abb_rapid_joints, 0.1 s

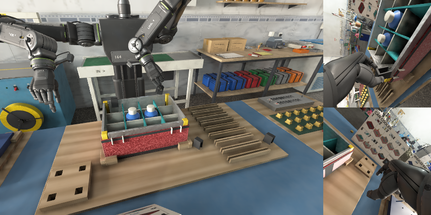R joints 119 74 -120 123 65 -60 56, 493 -296 206, 0 0 -100, 100 0 0, 32, tips 13 8 104, 13 70 105, 5 37 62, -8 34 55, -18 33 50. L joints 132 6 -130 133 80 -77 107, 383 99 178, -6 50 -86, -100 1 7, 7, tips 13 -26 104, 13 -54 105, 5 -37 53, -8 -36 47, -17 -33 44. Torso joints 729. Base. Camera 1034 -86 482, -82 25 -52, 28 96 1
T_ROB_R: MoveAbsJ [118.9,74.2,-119.8,122.9,65.1,-60.3,56.1], vmax, fine, tool0;
T_ROB_R: g_MoveTo 32.2;
T_ROB_R: Set_thumb [12.8,8.5,104.5];
T_ROB_R: Set_index [12.9,69.7,105.5];
T_ROB_R: Set_middle [5.2,36.8,62.1];
T_ROB_R: Set_ring [-8.4,33.7,55.2];
T_ROB_R: Set_little [-17.8,32.6,49.8];
T_ROB_L: MoveAbsJ [132.1,6.1,-129.9,133.0,80.2,-76.6,106.8], vmax, fine, tool0;
T_ROB_L: g_MoveTo 6.8;
T_ROB_L: Set_thumb [13.3,-26.2,103.8];
T_ROB_L: Set_index [13.4,-53.7,104.9];
T_ROB_L: Set_middle [5.1,-37.4,52.9];
T_ROB_L: Set_ring [-8.4,-36.1,46.7];
T_ROB_L: Set_little [-17.3,-33.1,44.4];
Set_torso [729.4];
Set_base [0.0,0.0,0.0];

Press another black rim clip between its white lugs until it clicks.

T_ROB_R: MoveAbsJ [118.9,74.2,-119.7,122.9,65.2,-60.3,56.0], vmax, fine, tool0;
T_ROB_R: Set_thumb [12.3,8.6,104.4];
T_ROB_R: Set_index [13.0,69.8,105.4];
T_ROB_R: Set_middle [5.2,36.8,62.2];
T_ROB_R: Set_ring [-8.4,33.7,54.8];
T_ROB_R: Set_little [-18.0,33.1,49.4];
T_ROB_L: MoveAbsJ [132.6,3.6,-131.7,133.3,79.4,-75.4,109.4], vmax, fine, tool0;
T_ROB_L: g_MoveTo 0.0;
T_ROB_L: Set_thumb [14.8,-42.9,98.1];
T_ROB_L: Set_index [14.9,-38.0,99.5];
T_ROB_L: Set_middle [5.1,-37.4,52.8];
T_ROB_L: Set_ring [-8.6,-35.4,47.0];
T_ROB_L: Set_little [-16.9,-33.4,44.5];
Set_base [-0.1,-0.1,0.0];
